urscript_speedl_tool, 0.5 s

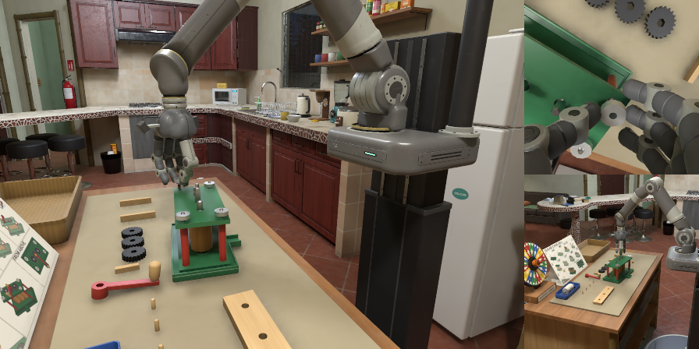R -218 235 842, 0 100 0, -70 0 71, 24, tips 0 -23 175, 30 20 177, 0 24 178, -30 20 177. Base. Camera 412, 0 26 96, 100 0 0

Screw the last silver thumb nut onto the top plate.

speedl(in_tool([-0.002, -0.009, 0.000, 0.00, 0.00, 0.00]), a=5)
rq_move(240)
set_thumb([0.000, 0.000, 0.000])
set_index([0.000, 0.000, 0.000])
set_middle([0.000, 0.000, 0.000])
set_ring([0.000, 0.000, 0.000])
set_base([0.000, 0.000, 0.000])
